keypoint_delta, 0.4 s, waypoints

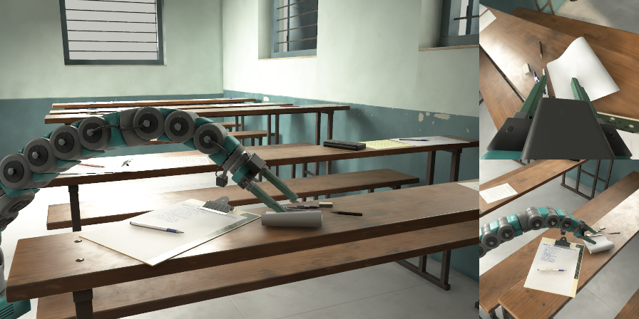R 109 303 966, 75 64 -16, -48 35 -80, 50. Camera 602, 0 20 98, 100 1 0

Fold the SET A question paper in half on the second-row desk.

R500500499502497497499502501
